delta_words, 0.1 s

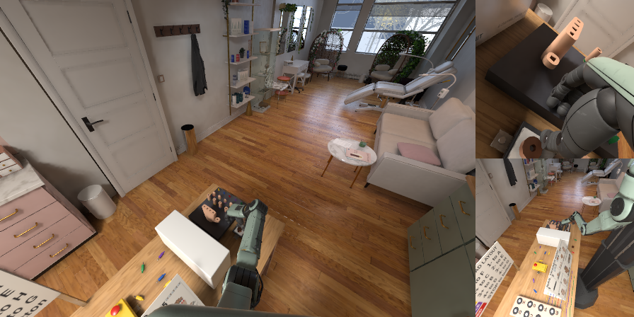R -17 921 515, -1 100 0, -82 -1 57, 36, tips 19 34 147, 31 90 150, 8 88 150, -14 49 80. Base. Head -86 40. Camera 1817, 0 64 76, 100 0 0

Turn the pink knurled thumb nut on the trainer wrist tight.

R right 14 down 5 near 9 tipright 1 open 10t500491501i500501500m499501501r500500500 E500500
